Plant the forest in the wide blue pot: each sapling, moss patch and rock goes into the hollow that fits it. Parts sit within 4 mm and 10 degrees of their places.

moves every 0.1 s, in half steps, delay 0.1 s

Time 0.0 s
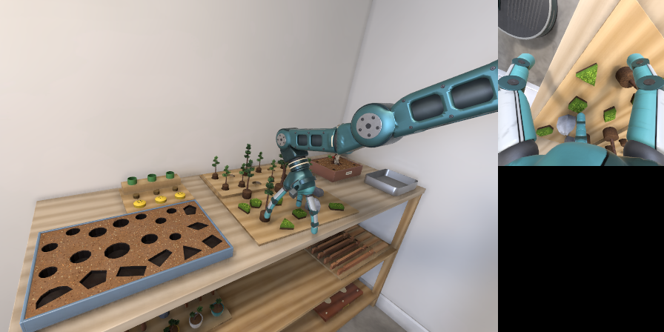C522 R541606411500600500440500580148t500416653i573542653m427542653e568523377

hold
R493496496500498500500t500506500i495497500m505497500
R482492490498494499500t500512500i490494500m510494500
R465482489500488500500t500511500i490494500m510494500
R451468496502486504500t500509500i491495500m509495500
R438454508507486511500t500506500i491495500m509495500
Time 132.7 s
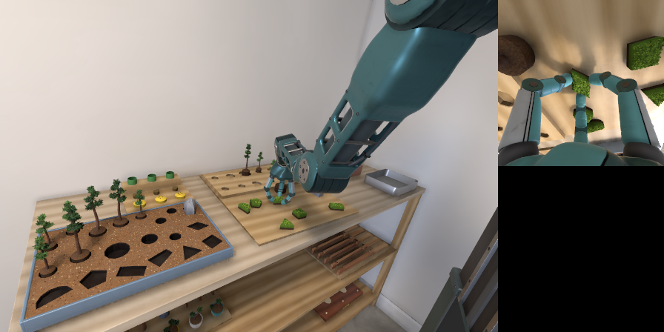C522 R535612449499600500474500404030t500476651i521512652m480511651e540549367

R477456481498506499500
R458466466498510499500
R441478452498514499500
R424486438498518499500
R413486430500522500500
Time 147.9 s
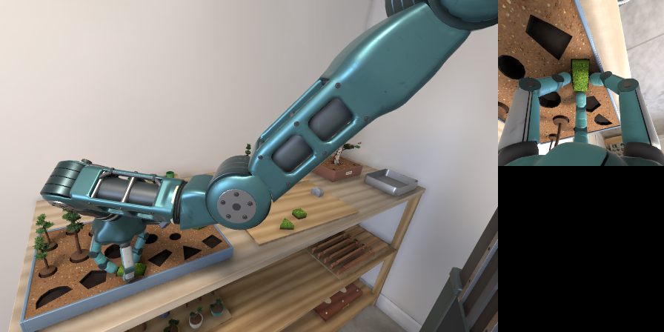C522 R438609349500600500463500407034t500472652i522513651m480511651e497544328

R502452504t500491501i509505501m490506501
R508446509i509505501m489506501
R522456523i507504501m492505501
R542474537500498500500t500497500i504502500
R563492553499496502500
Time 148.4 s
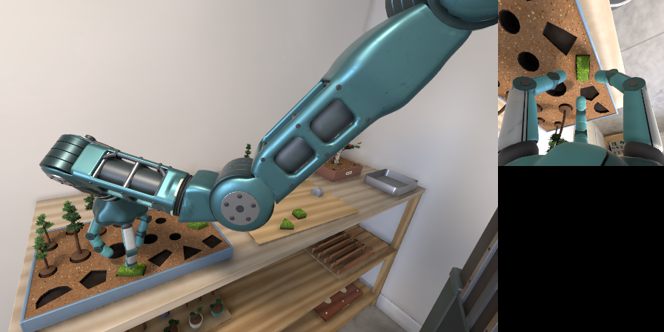C522 R439598352500600500463500407053t500464653i530517652m470517652e499546329

R577502564
R589506572
R593504573
R595504574
R595506574
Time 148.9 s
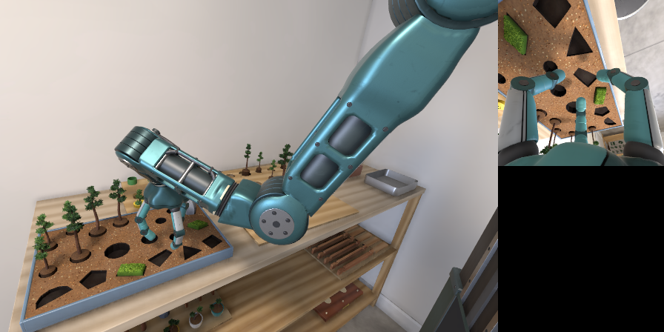C522 R459598367499600499465499406057t500463652i532518652m468518652e515554333

R596508572500498497500
R596508569
R596508569
R596508569
R596508572
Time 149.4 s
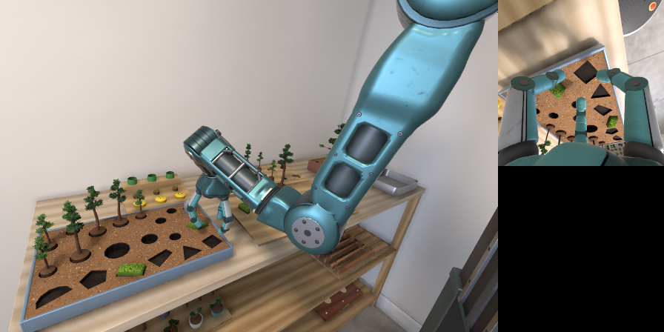C522 R484599385499600499466498406057t500463652i532518652m468518652e531559334

R596508572
R596508569
R596508569
R596508569
R597506571
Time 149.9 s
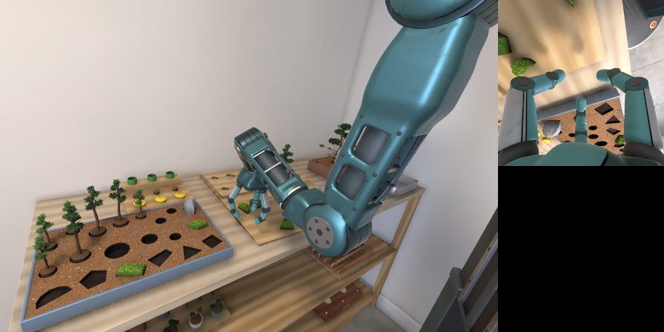C522 R508602403499600498466498406057t500463652i532518652m468518652e539560335

R597506571
R597508568
R597512568
R594514565
R587516558503500500500
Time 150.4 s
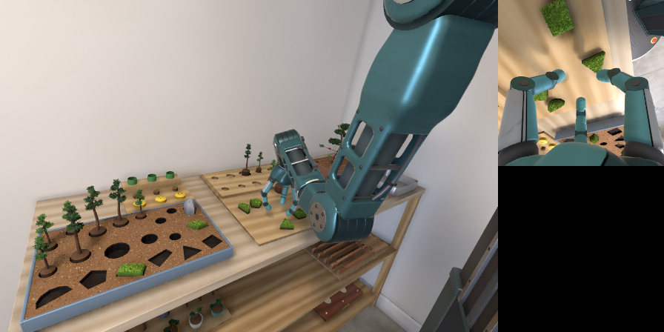C522 R534604421499600499466498406057t500463652i532518652m468518652e542559342

R575518547
R556516535
R538512523
R520508511
hold
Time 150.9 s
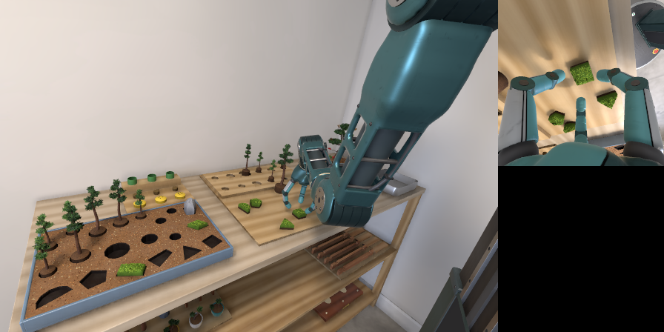C522 R551608432499600499466499406057t500463652i532518652m468518652e546557350

hold
hold
hold
R500510500501498498500
R498520499t500503500i498499500m502499500
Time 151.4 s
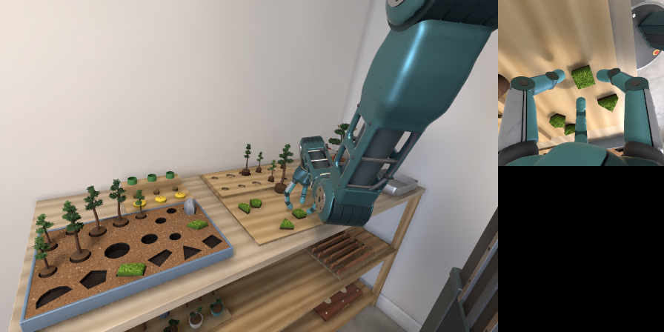C522 R552608432499600500466500406057t500463652i532518652m468518652e546557350

R500526497t500505500i496498500m504498500
R498524499
R500516500t500502500
R500506500t500505498i493496498m507496498
Rt500501500i499499500m501499500
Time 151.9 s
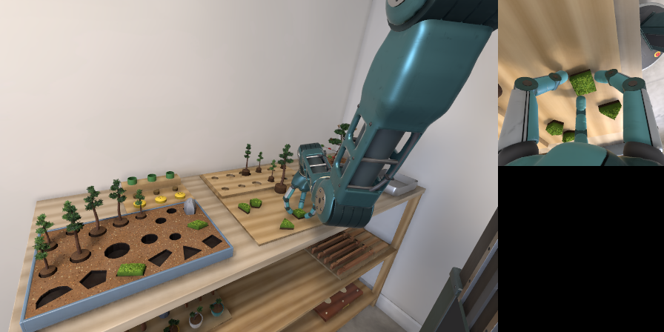C522 R552613432500600500466500406049t500467652i528516652m472516652e546557349

Rt500504499i496497499m505497499
Rt500502501i499499501m502499501
Rt500503501i498499501m503498501
Rt500499500i500500501m501500500
Rt500503499i495497498m505497498
Rt500507497i491495496m509495496
Rt500508497i490494496m510495496
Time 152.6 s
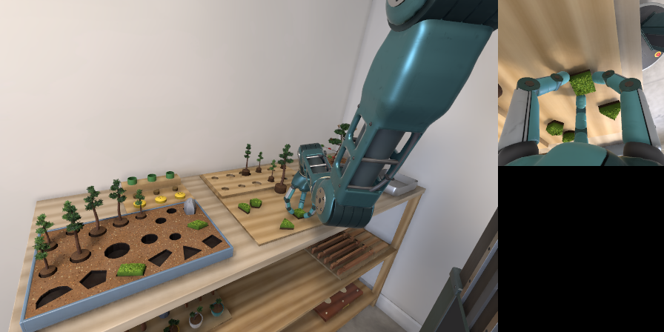C522 R552613432500600500466500406041t500470652i525514652m476514652e546557349

hold
Ri492495497
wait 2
R500486500
R498472499
R491460495500498500500
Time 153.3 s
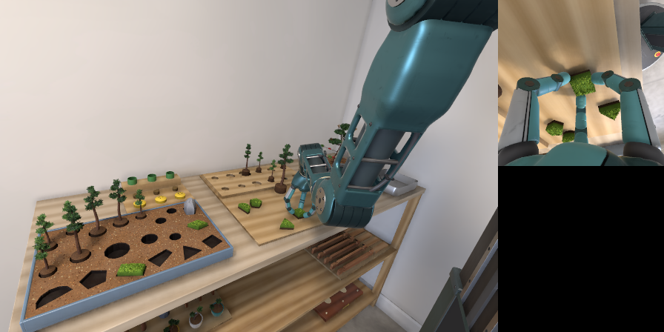C522 R552613432500600500466500406038t500471652i524514651m477513652e546557349

R480456486498496499500
R465462474498494499500
R449474464500492500500
R431484452500490500500
R420486443500488500500
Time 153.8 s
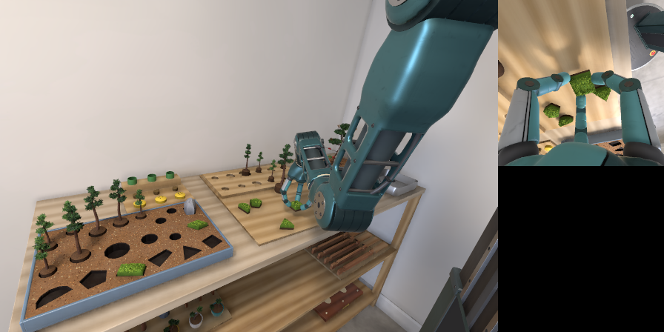C522 R545604427500600500470500405038t500471652i524514651m477513652e545558346

R412490437498488499500
R412494437497486500500
R411496436499486502500
R412496434499486502500
R412496434499486502500
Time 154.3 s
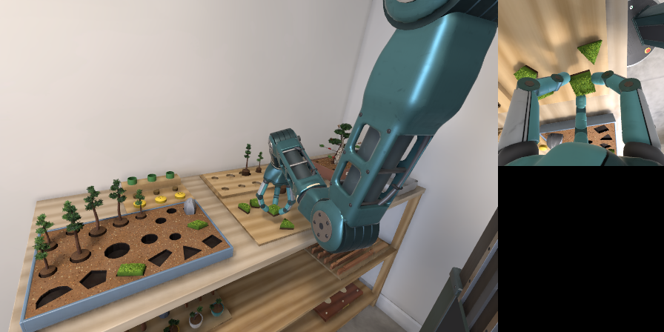C522 R523601412501600500481500402038t500471652i524514651m477513652e542560335

R412496437499486502500
R411496436499486502500
R413496435499486502500
R413500435499486502500
R417506438499486502500
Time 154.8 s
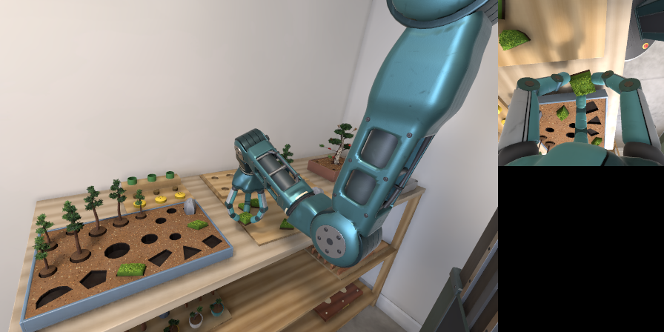C522 R501600396501600500493500400038t500471652i524514651m477513652e541560330

R424512444499488502500
R438516453500490500500
R455518466500492500500
R469514478
R485508490499498502500
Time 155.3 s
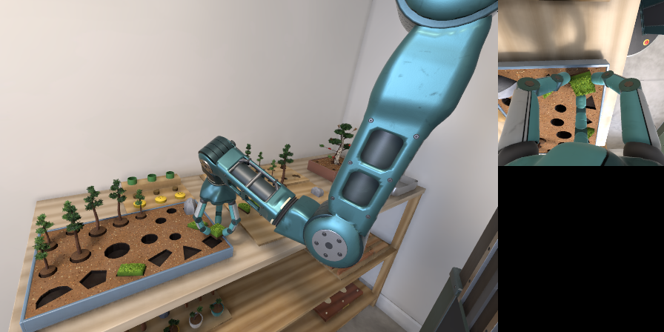C522 R483603383501600501503501400038t500471652i524514651m477513652e537560330

R495502496i493494497m508494496
Ri493494497m508494496
Ri493494497m508494497
R500502500i493494497m508494497
R500510500500498500500i493494497m508494497
